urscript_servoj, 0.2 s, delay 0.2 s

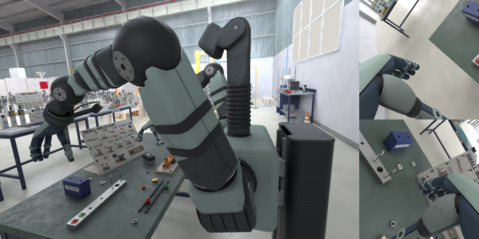R joints 166 20 -11 109 -3 -21 -31, 514 -310 231, 0 0 -100, 98 21 0, 81, tips 12 -10 103, 18 89 104, 3 89 105, -10 89 102. L joints 166 20 30 99 42 -30 -18, 522 193 340, 0 0 -100, -100 0 0, 81, tips 13 10 103, 18 -89 104, 3 -89 105, -11 -90 102. Torso joints 720. Base. Camera 42 542 518, 32 -93 -19, -95 -31 -6
servoj([2.9009, 0.3459, -0.1843, 1.8952, -0.0454, -0.3721, -0.5324]) # right
rq_move(0) # right
set_thumb([0.012, -0.010, 0.103]) # right
set_index([0.018, 0.089, 0.104]) # right
set_middle([0.003, 0.089, 0.105]) # right
set_ring([-0.010, 0.089, 0.102]) # right
servoj([2.9030, 0.3546, 0.5231, 1.7269, 0.7290, -0.5226, -0.3169]) # left
rq_move(0) # left
set_thumb([0.013, 0.010, 0.103]) # left
set_index([0.018, -0.089, 0.104]) # left
set_middle([0.003, -0.089, 0.105]) # left
set_ring([-0.011, -0.090, 0.102]) # left
set_torso([0.720])
set_base([0.000, 0.000, 0.0000])

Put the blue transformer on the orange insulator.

servoj([2.8863, 0.3513, -0.1844, 1.8806, -0.0481, -0.3753, -0.5355]) # right
set_thumb([0.013, -0.010, 0.103]) # right
set_index([0.018, 0.090, 0.104]) # right
set_ring([-0.010, 0.090, 0.102]) # right
servoj([2.8905, 0.3446, 0.5248, 1.7136, 0.7270, -0.5251, -0.3160]) # left
set_base([0.014, -0.019, 0.0230])
